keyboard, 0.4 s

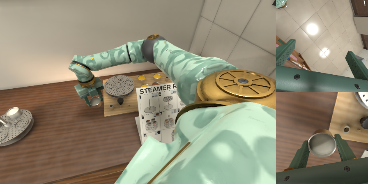R -216 498 420, 2 100 0, 81 -1 59, 54. L -372 284 -64, -13 86 -50, -56 -48 -68, 110. Base. Head -53 46. Camera 611, 0 72 70, 100 0 0

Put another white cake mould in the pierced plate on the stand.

R> x6 B 11 15 1.3
